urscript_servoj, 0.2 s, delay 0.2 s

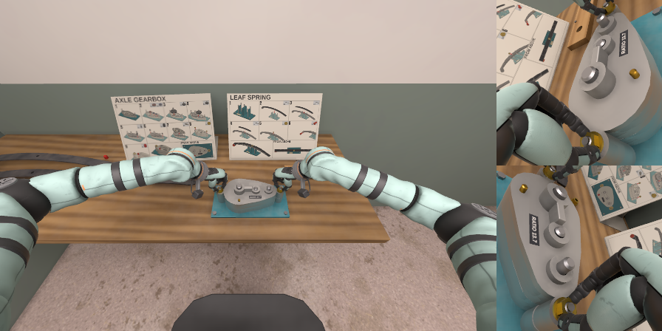R joints 52 51 -53 105 79 -66 29, 490 -115 87, 0 -1 -100, 65 76 -1, 5, tips 11 26 104, 13 49 104, 6 36 54. L joints 64 55 -70 106 76 -54 36, 486 103 88, -1 1 -100, -66 75 1, 4, tips 12 -28 104, 13 -51 105, 6 -37 56. Torso joints 281. Base. Head 0 41. Camera 123 0 590, 69 0 -73, 0 -100 0
servoj([0.9112, 0.8932, -0.9319, 1.8402, 1.3736, -1.1474, 0.4997]) # right
rq_move(240) # right
set_thumb([0.011, 0.026, 0.104]) # right
set_index([0.013, 0.049, 0.104]) # right
set_middle([0.006, 0.036, 0.054]) # right
servoj([1.1202, 0.9639, -1.2221, 1.8586, 1.3291, -0.9407, 0.6209]) # left
rq_move(242) # left
set_thumb([0.012, -0.028, 0.104]) # left
set_index([0.013, -0.051, 0.105]) # left
set_middle([0.006, -0.037, 0.056]) # left
set_torso([0.281])
set_base([0.000, 0.000, 0.0000])
set_head([0.0006, 0.7223])

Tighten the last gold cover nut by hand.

servoj([0.8872, 0.7224, -0.9381, 1.9568, 1.0493, -1.8233, 1.7912]) # right
rq_move(255) # right
set_thumb([0.015, 0.044, 0.097]) # right
set_index([0.016, 0.034, 0.097]) # right
set_middle([0.006, 0.037, 0.053]) # right
servoj([1.1583, 0.8353, -1.1550, 1.4762, 2.2336, -1.2492, -0.7251]) # left
rq_move(255) # left
set_thumb([0.015, -0.044, 0.098]) # left
set_index([0.017, -0.031, 0.097]) # left
set_middle([0.006, -0.037, 0.053]) # left
set_base([0.000, 0.000, 0.0002])
